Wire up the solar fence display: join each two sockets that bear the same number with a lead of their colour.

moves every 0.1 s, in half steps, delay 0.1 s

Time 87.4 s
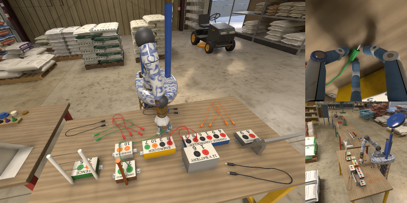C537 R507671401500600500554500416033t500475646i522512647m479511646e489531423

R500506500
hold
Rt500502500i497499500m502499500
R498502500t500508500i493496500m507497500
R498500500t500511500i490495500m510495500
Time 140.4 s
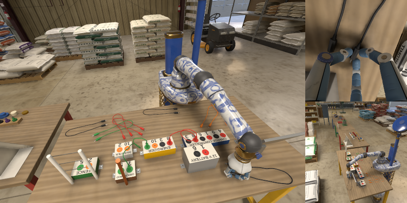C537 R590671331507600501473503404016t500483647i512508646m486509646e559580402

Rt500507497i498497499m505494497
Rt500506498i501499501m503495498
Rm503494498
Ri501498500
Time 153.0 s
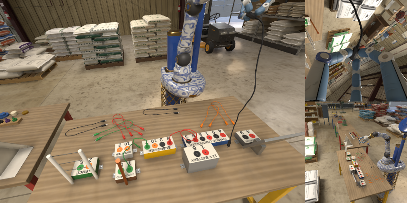C537 R577507376471555422511421440016t500483646i513507645m486508645e560506490

B483509500
Rt500499501i495500498m504501500
Rt500495504i499502501m498505503
Rt500497504i498501502m500503503 B500500500
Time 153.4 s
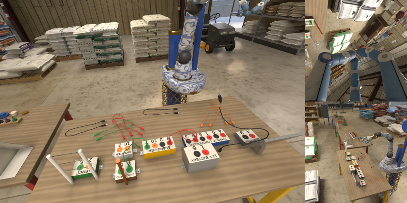C537 R580507385471555421511421440008t500490643i512505645m488504643e562506499

Rt500501502m501501502
Ri498499501m503499501
Ri498499499m501499499
Rt500504498i494497497m505497497
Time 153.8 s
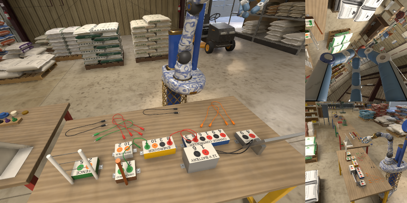C537 R580507385471555422511421440009t500488647i511506647m488507647e562506499

Rt500506497i492495496m507496496
hold
hold
Ri496498498
hold
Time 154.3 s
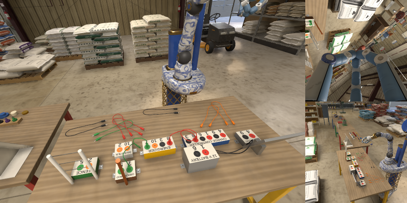C537 R580507385471555422511421440000t500492645i506503645m493504644e562506499

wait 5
R501516496505496503500t500502499i497498498m503499499
R505536491512488508500t500496501i503501500m498502501
R508564485518478513500t500489501i510506501m491505502
R511588480525470518500t500486501i513508502m488507502
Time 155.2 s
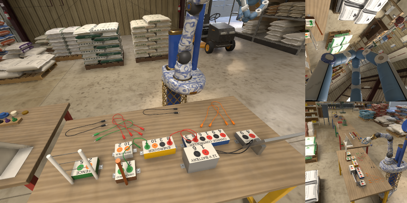C537 R581513383474558423518425437003t500490645i508504645m492505645e562506499

R514608477532464521500
R516620473534458521500t500495501
R515622471532456519500
R514622473527454518500
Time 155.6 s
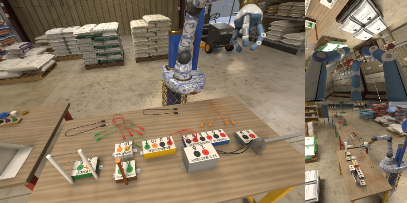C537 R584537378484571432547445431029t500477647i519511647m481511646e562507495

R516622473525454516500
R516622473525454514500m499500500
R515622471522452512500
R513622471520450511500
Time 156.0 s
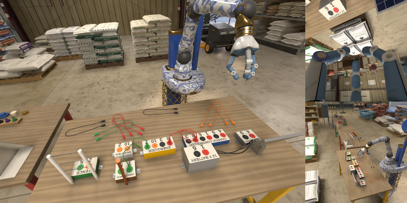C537 R588564372496582443575464444030t500477647i520511647m480511646e561510486

R516622473520448509500
R516624473517448507500
R515624471513452506500
R513622471511454504500e470556422
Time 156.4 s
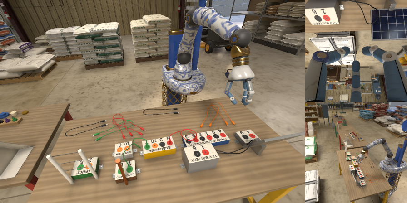C537 R591591367509589455593477472030t500477647i520511647m480511646e558517471

R516622473509458503500e471564424
R514622473506464501500
R514618473504470501500
R514612475504476499500
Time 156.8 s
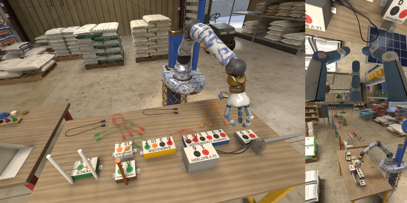C537 R595618361518592465598480499030t500477647i520511647m480511646e553531455

R511598482502482500500
R506584489500488500500
R503568495500494500500
R502558498
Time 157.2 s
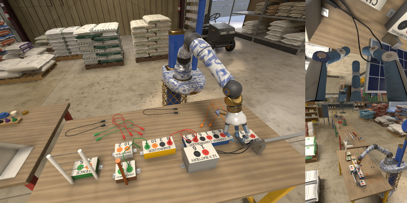C537 R597639358522593470597480510030t500477647i520511647m480511646e552545444

R500550500
R498544500
R498532500
R500520500
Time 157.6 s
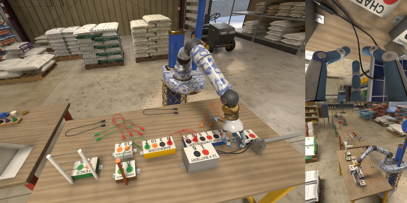C537 R597650358522593470597480510030t500477647i520511647m480511646e552550441

hold
R500502500
hold
hold
R504512497
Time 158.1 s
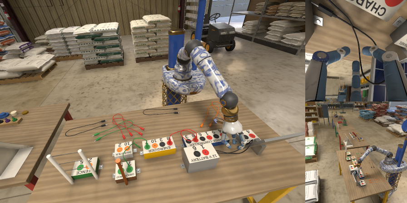C537 R597651358522593470597480510030t500477647i520511647m480511646e552552440

R509526492
R512538486500500498500
R511544484
R511546484
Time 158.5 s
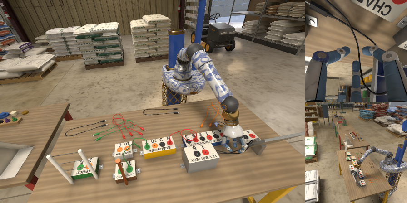C537 R599657356523592470597479510030t500477647i520511647m480511646e554556438

R512542486
R510534488
R507528491
R505522493
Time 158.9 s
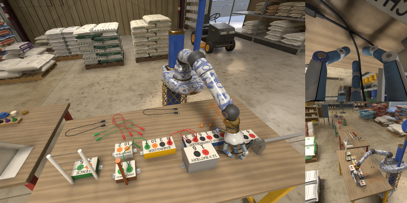C537 R601666353523593470597479510030t500477647i520511647m480511646e556565435

R505516495
hold
hold
hold
